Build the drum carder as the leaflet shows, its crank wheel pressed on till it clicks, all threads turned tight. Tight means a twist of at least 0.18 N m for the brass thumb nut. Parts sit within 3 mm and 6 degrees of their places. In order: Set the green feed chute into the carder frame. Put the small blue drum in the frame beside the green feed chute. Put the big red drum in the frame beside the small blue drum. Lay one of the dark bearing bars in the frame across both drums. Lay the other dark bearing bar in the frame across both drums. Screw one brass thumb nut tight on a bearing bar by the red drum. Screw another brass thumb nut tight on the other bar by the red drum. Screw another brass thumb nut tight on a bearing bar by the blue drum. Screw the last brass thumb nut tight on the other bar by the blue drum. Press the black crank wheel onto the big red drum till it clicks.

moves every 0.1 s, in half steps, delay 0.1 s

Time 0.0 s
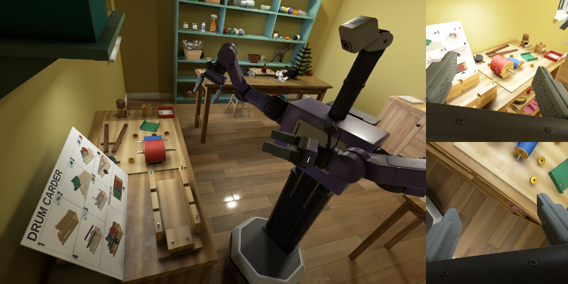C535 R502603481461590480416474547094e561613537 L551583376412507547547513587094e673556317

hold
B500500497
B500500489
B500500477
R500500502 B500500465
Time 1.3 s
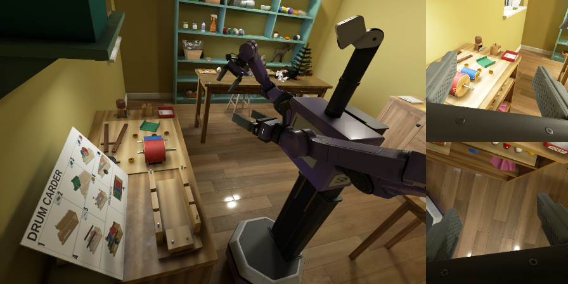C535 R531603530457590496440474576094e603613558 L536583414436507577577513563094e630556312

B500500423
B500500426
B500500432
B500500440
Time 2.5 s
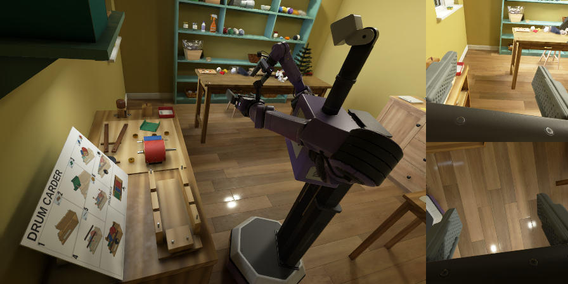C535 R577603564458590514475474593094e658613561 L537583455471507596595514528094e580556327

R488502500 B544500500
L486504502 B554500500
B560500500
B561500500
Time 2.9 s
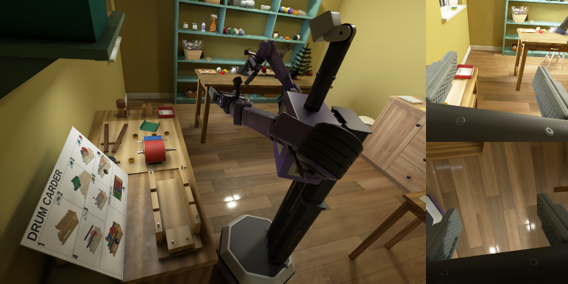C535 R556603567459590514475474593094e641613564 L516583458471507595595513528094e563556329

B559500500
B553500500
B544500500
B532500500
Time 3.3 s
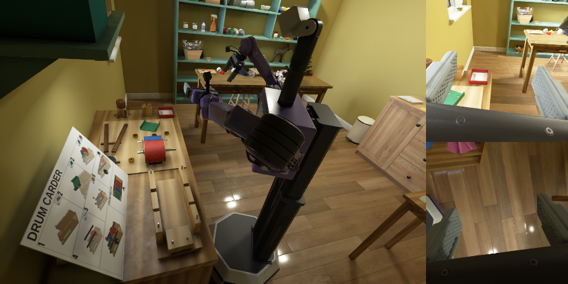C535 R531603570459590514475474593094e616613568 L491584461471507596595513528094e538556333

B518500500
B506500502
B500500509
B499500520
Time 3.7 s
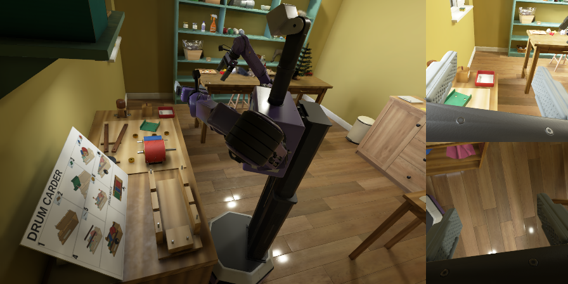C535 R524603571459590514474474593094e606613569 L485584462471507595595513528094e529556334

B499500532
R492502498 B500500542
L496502496 B500500551
B500500559
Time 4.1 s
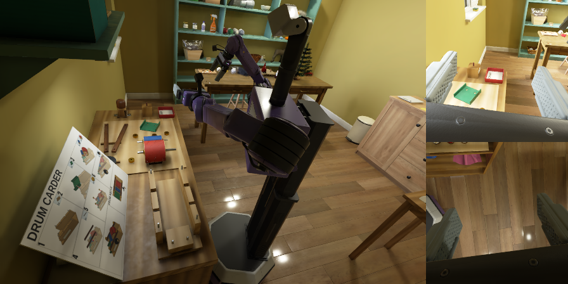C535 R511603564458590509465474590094e596613570 L483583452461507592592513538094e538556329

R502498498 B500500566
B500500571
R498500498 L498500498 B500500576
B500500579
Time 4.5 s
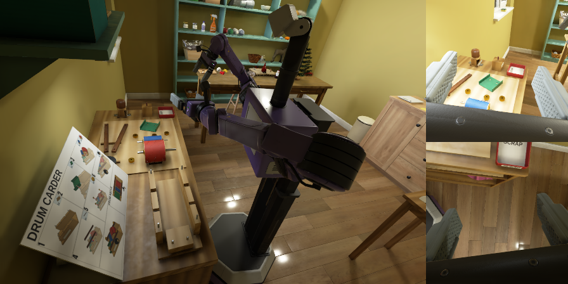C535 R488603546456590500448474581094e570613570 L484583430444507582582513555094e560556322

B500500580
B500500579
B500500577
B500500574
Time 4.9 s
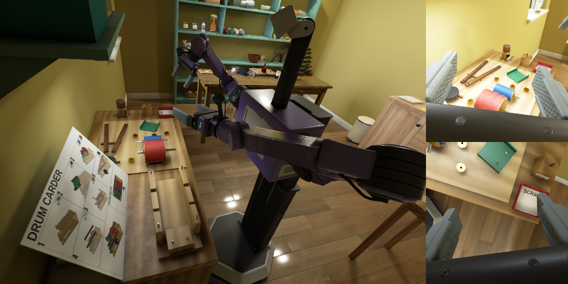C535 R465603520458590490430474566094e540613562 L489583406426507567567513573094e589557319

B500500569
B500500562
B500500554
B500500545
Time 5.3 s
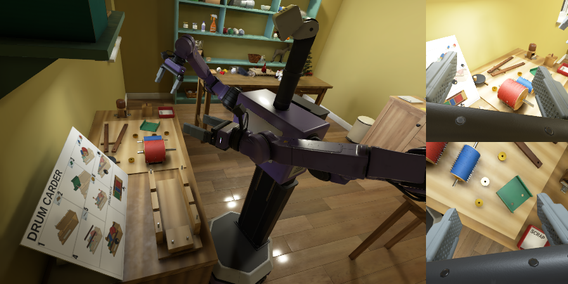C535 R452603494461590482418474551094e515613550 L497583387414507550551513585094e614557322

L500500502 B500500535
R500500502 B500500524
R500500504 B500500513
L498500504
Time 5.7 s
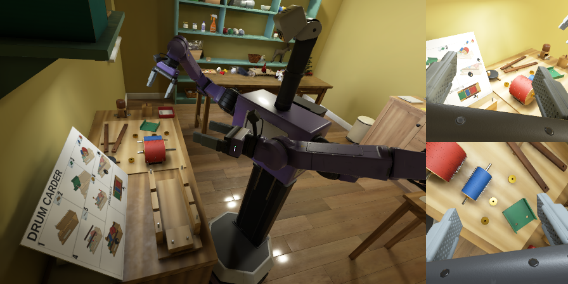C535 R447603481462590478413474543094e504613541 L503583379409507542542513590094e627556326

R500500504
hold
hold
hold
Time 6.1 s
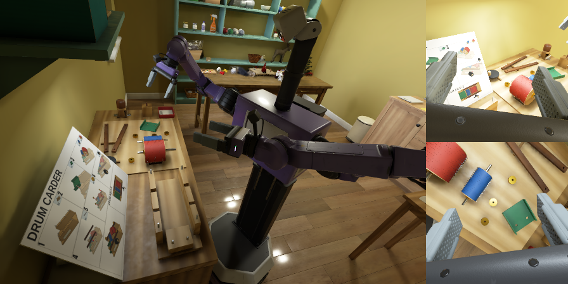C535 R447603481462590478413474543094e503613540 L503583379409507542542513590094e628556326

R496512516506498498500 L498484490504496506500
R490526536512496494500 L492466480506492512500e504506496
R485548556522494490500 L488442466512484520500e504510494
R483564566530492488486 L483426452514478526500e504514490
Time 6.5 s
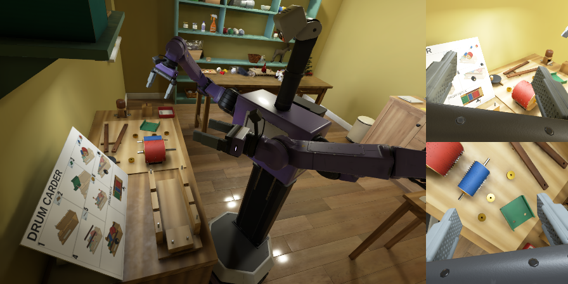C535 R446606485465592482412474540094e505613541 L502580377408502539539513591094e628556326

R485578564536490486500 L483420438518474530500e504512492
R487582560538488484474 L485422426518470530500e502512492
R489584556538488480500 L489428416518466526500e502512492
R489584554538488480487 L493436410516462522500e502514490
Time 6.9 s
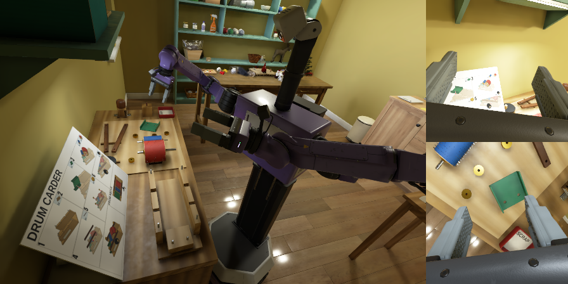C535 R444620496475597500407476529066e511610544 L499566366404483523522508597094e628558325

R489586554538488478500 L497446404516458518500e504514490
R489586554536488478486 L501458400516458512500e504508496
R491594552534488476500 L505470396516456508500e506506498
R491602550534488476486 L509478396516456504500e504508496
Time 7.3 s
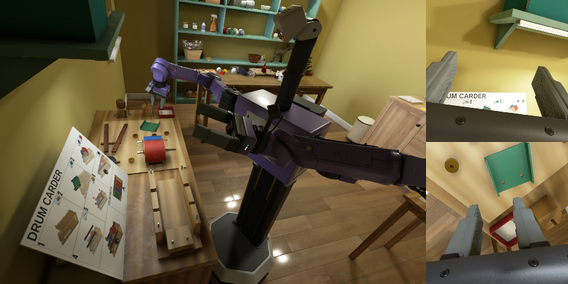C535 R442635506488597520403485517039e512605545 L498557349404472497497499600094e629561323

R491606548532488478500 L515492398518456498500e504512494
R490602544528490480500 L517502398518456494500e506508496
R494582534522492484500 L521514400518458488500e506510496
R496558524516494488500 L525522406518460484500e508506498
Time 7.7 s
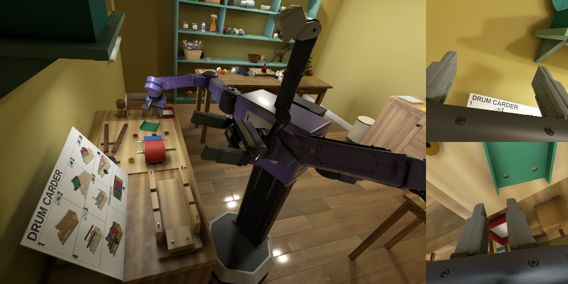C535 R440654514500593537400497509025e508603544 L500556330408476468470489595094e630562322

R498530512 L529530412518462480500e508502500
R500512506 L531538418520464478500e508504500
L535546426520466474500e508508498
L535552434522470470500e506514494
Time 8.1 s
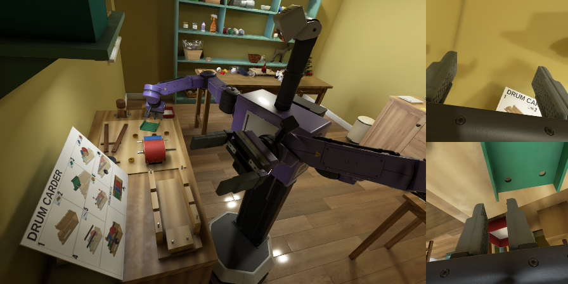C535 R440659517503591542400500507025e506603543 L505561315416491446448484584094e632564322

L537556442522474468500e508510496
L537560448522478466500
L540562458524482464500
L542564466526484464500e508510498
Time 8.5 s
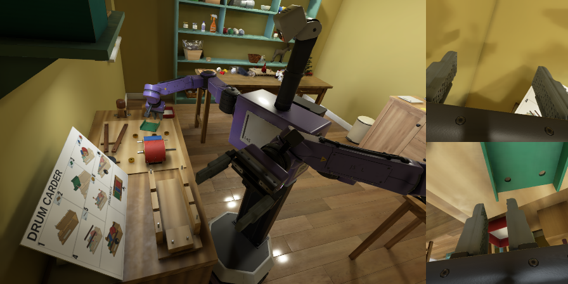C535 R440659517503591542400500507025e506603543 L511572304426515434433486573094e633566321

L544566478526488462500e508514496
L542568486526492462500
L542564492528496462500
L544562500528498462500
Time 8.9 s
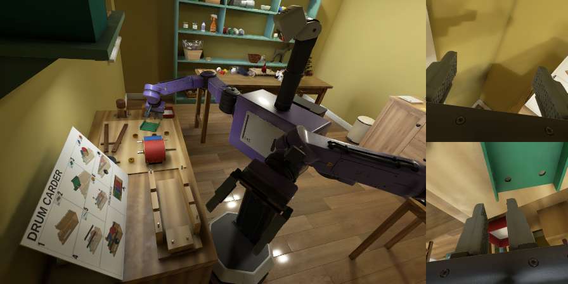C535 R440659517503591542400500507025e506603543 L519583300437541434425492566094e635567321

L544560510530502462500
L544558516530506464500e508512496
L542552522530510466500e508520492
L542550526530512468500e508520492
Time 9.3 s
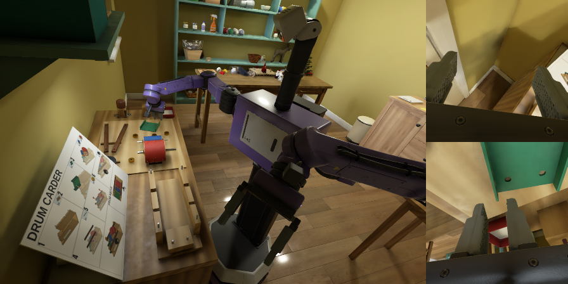C535 R440659517503591542400500507025e506603543 L527594301449565444425498567094e637568321

L540546530530514468500e506514496
L538540530528514472500
L530530526524510478500
R500500500 L522520520516508484500
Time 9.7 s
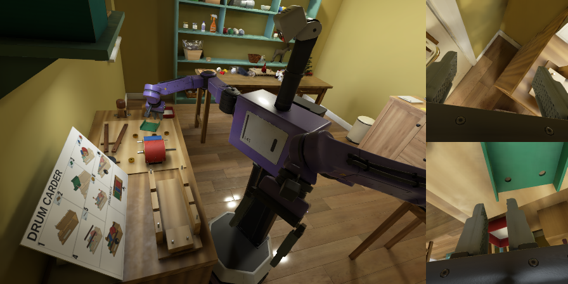C535 R440659517503591542400500507025e506603543 L534602306459582461431500573094e638572320

L512512510510504490500
L506506504
hold
hold
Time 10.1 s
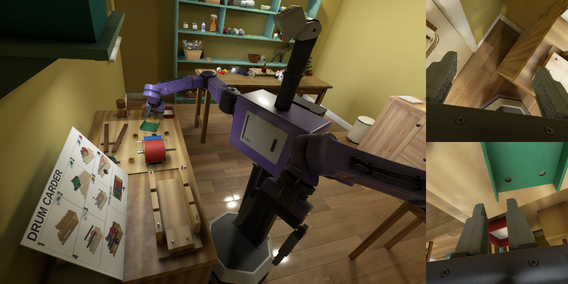C535 R440659516503591542400500507025e506603543 L536604308463587467433500574094e639572320

hold
R500512506
R502526514
R502540522
R502546524
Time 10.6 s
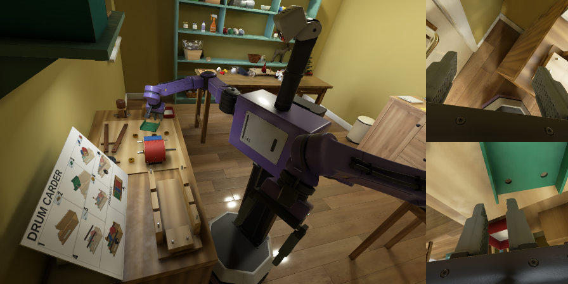C535 R440662518503591542400500507025e506603543 L536604308463587467433500574094e639572320

R502542520
R502532514
R500518508
hold
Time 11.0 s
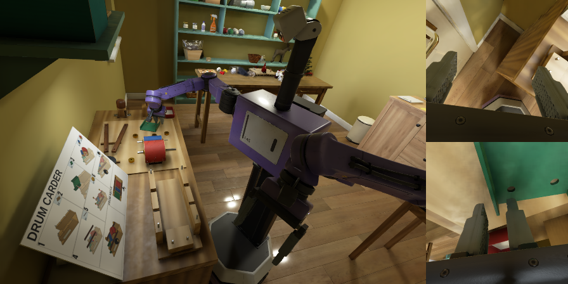C535 R440669521503591542400500507025e508605543 L536604308463587467433500574094e639572320

R500502500
hold
R500500500500500500474
hold
hold
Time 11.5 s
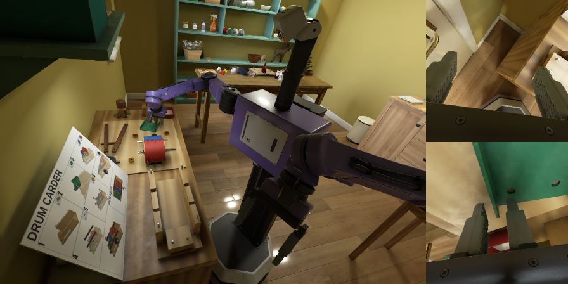C535 R440670521503591542400500507024e508605543 L536604308463587467433500574094e639572320

hold
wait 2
R500478500500502500500
R500452500498506502500
R502418498496514506500
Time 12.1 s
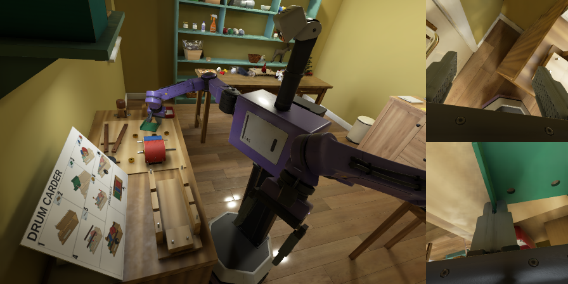C535 R440669522503591542400500507003e508605543 L536604308463587467433500574094e639572320

R502396496494524508500
R504384486492532510500
R508388472490538510500
R513410448490540510500
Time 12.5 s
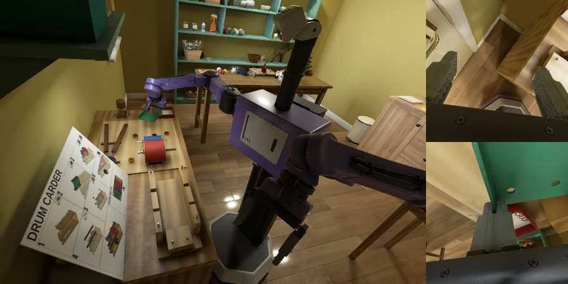C535 R440652521504592538402496519003e510602544 L536604308463587467433500574094e639572320

R519438424490542510500
R525466402490544510500
R529484390488544508500e460504480
R531494386488544508500e456506478
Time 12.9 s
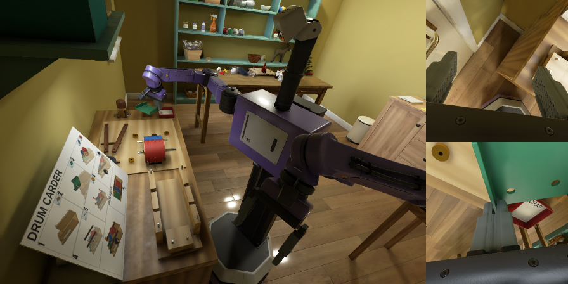C535 R443639509506595531411491544003e505600542 L536604308463587467433500574094e639572320

R531496384488544508500
R531496382488544508500
R531496382488544508500
R531496382490544508500
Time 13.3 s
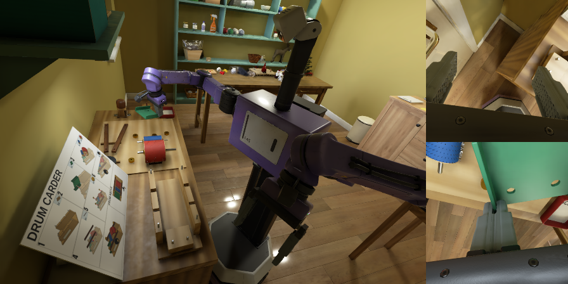C535 R448639488508597523426491567003e497602538 L536604308463587467433500574094e639572320

R531496382490544506500
R531496382490544506500
R531496382488544504500
R533496382488544504500
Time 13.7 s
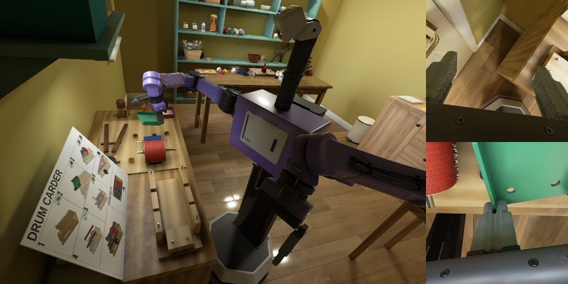C535 R453638467509598515448492585003e487602531 L536604308463587467433500574094e639572320

R533496382490544502500
R533496380490546500500
R531496380490546498500
R531496380488546498500
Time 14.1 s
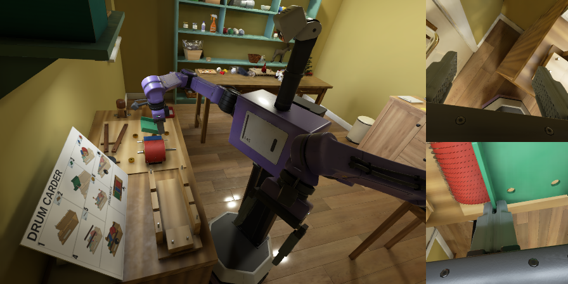C535 R459637446511599507472496596003e477597521 L536604308463587467433500574094e639572320

R531496382488544498500
R531496382488544498500
R529496380490546498500
R529496380490546498500
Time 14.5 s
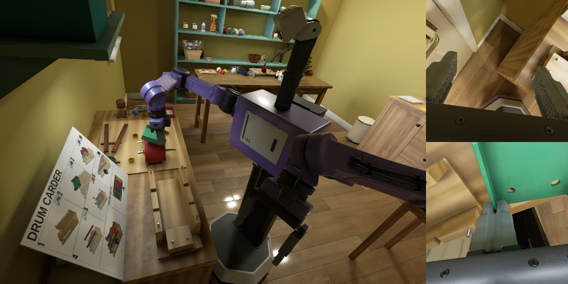C535 R464636425512599498500502600003e469593508 L536604308463587467433500574094e639572320

R531496378490546496500
R531496380490544494500
R531494380490544494500
R531494380490544492500
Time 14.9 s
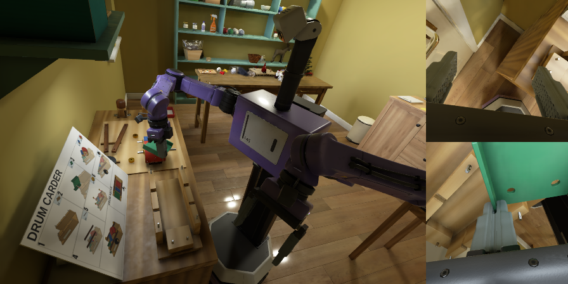C535 R469636404513599490528506596003e464591493 L536604308463587467433500574094e639572320

R529494380490546490500e489516408
R529496380490544490500e495518406
R529496380490544488500
R531496380490544488500
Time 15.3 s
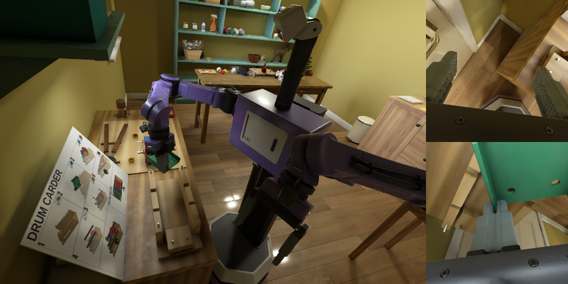C535 R474635383514597482553508584003e461592476 L536604308463587467433500574094e639571320

R531494380490544488500
R531494380490544488500
R529496380490544488500
R529506380490544488500
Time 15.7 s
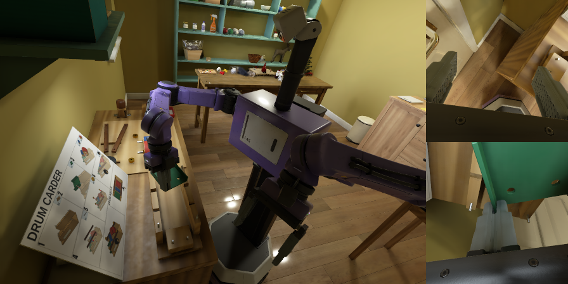C535 R479634362515595473574507567003e463594459 L536604308463587467433500574094e639572320

R527518382492544488500
R525540390492540488500
R521556404492534488500e535550430 Le502500500
R517556426492526490500
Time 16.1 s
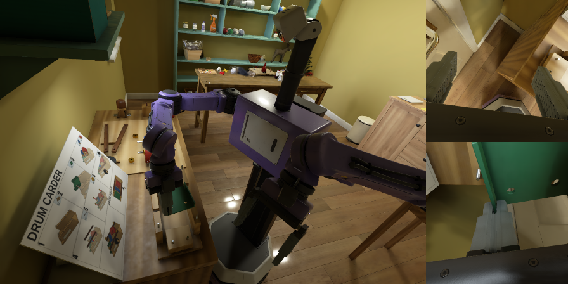C535 R484637341514593465589503545003e468598443 L536604308463587467433500574094e639572320

R511546450494518492500
R504528472
hold
hold
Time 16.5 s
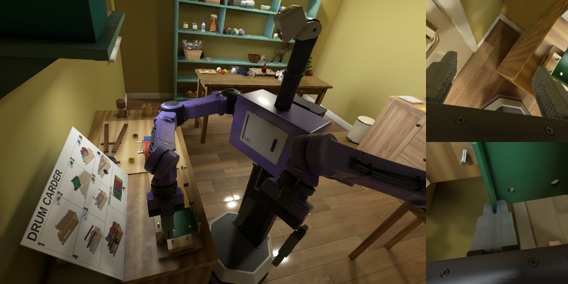C535 R486645330514591460594500533003e473604435 L536604308463587467433500574094e639572320

hold
R498520502
R496542504500502500500
R496560504
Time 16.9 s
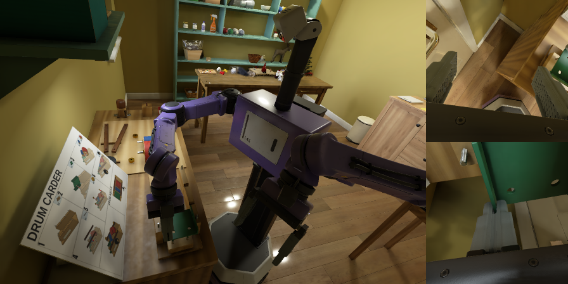C535 R486646330514591460594500533003e473605435 L536604308463587467433500574094e639572320

R498564502
R498554502
R500540500
R500528500
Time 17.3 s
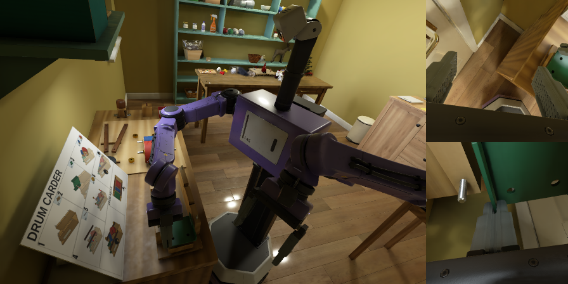C535 R486657330514591460595500532003e473611436 L536604308463587467433500574094e639572320

R500522500
R500514502
hold
hold
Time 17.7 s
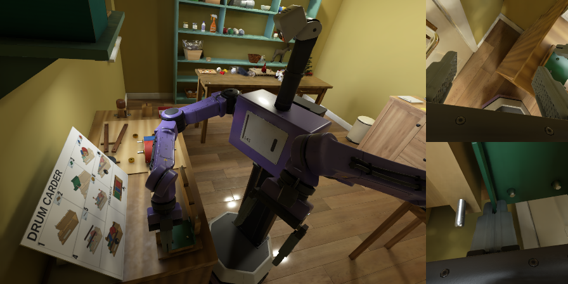C535 R485661330513591460595500532003e473613436 L536604308463587467433500574094e639572320

R500500500
hold
R500500500502500500512
hold
hold
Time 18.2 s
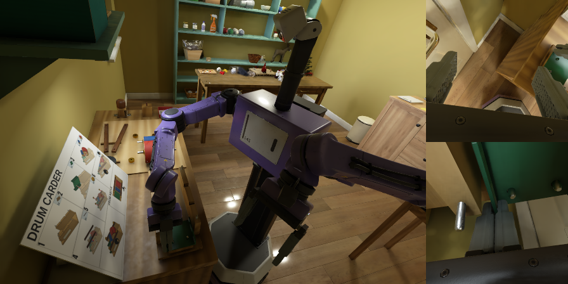C535 R485662330513591460595500532015e473613436 L536604308463587467433500574094e639572320

hold
R500496502
R498480508
R494456514500498500500
R494424516500492506500
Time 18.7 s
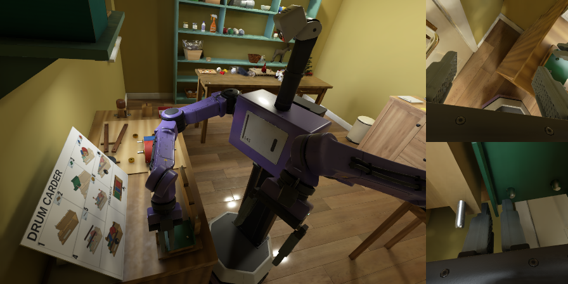C535 R485661331513591461595500532015e473612436 L536604308463587467433500574094e639572320

R494398514500488510500
R494382518500482518500
R490384530502478522515
R481410558502474528500
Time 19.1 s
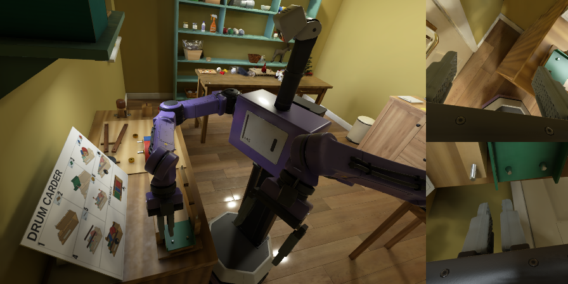C535 R484645333511592461592505538015e471603438 L536604308463587467433500574094e639572320

R471440586504474532521
R461472612504474536500
R459490624504474538515
R457500630504474536500
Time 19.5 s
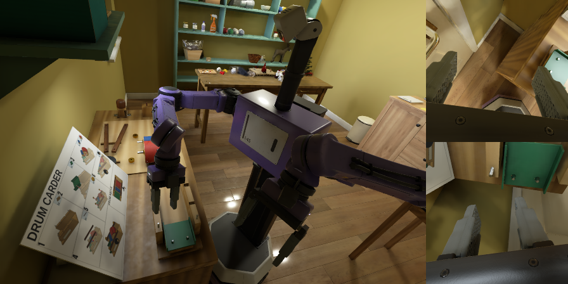C535 R480632346499593464583521552044e466593448 L536604308463587467433500574094e639572320

R459502630506474534515
R459502630508474532500
R459502630512472530500
R457502630514472528500
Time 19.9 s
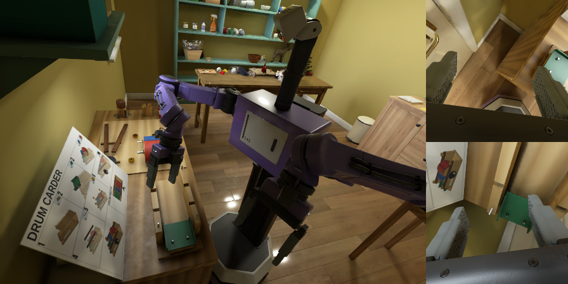C535 R473631369484592465567536565074e462590470 L536604308463587467433500574094e639572320

R457502630516470526500
R457502630518470522500
R457502630520470520500
R457502630522470516500
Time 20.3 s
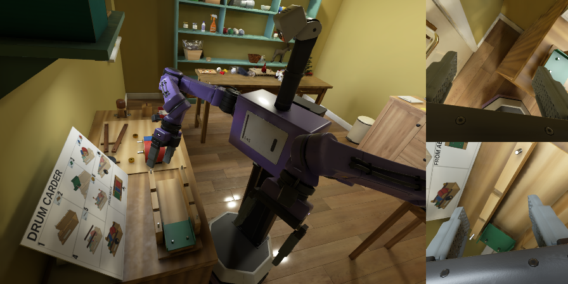C535 R466631393475592469548539579074e464589492 L536604308463587467433500574094e639572320

R457502630522470516500
R459504630522470514500
R459502630520470514500
R459502630520470512500
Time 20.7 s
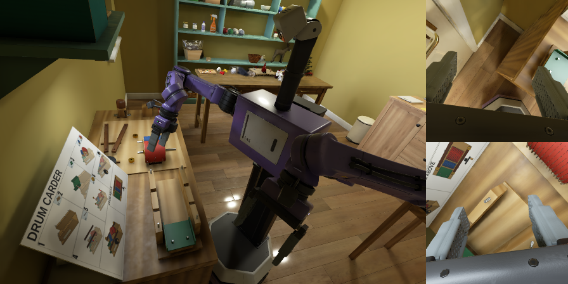C535 R459631416471593476528533590074e471592512 L536604308463587467433500574094e639572320

R459502630520470512500
R459502628520468510500
R461502628518468508500e585550575
R461502630518468508500
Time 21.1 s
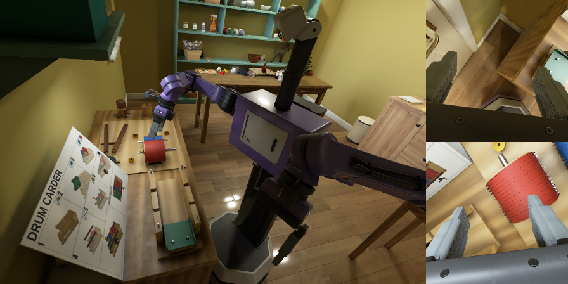C535 R452632439469593480508523597074e485601529 L536604308463587467433500574094e639572320

R461508630518470508500
R469532618520468510500
R479562598520468512500
R493590566518472512500
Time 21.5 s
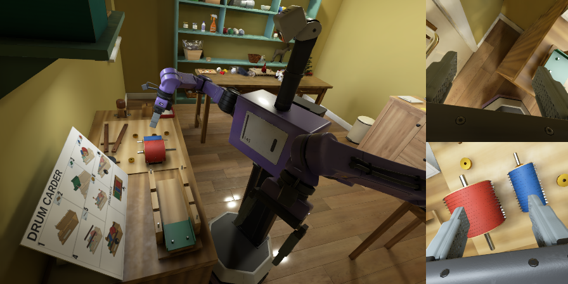C535 R446633461468593484488513598074e501609540 L536604308463587467433500574094e639572320

R504602534516478510500
R510590512512484508500
R510566502508488506500
R506536500
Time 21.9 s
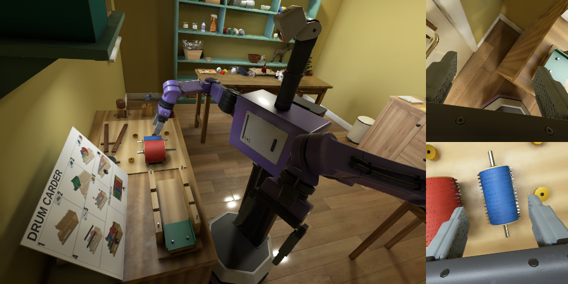C535 R446649469465593488473502596074e513613544 L536604308463587467433500574094e639572320

R504516500
hold
hold
hold
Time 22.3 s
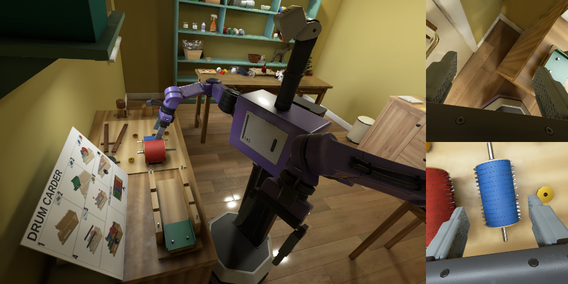C535 R447654469463592488470500595074e514613545 L536604308463587467433500574094e639572320

R492516498
R482534496
R476554494
R474562494
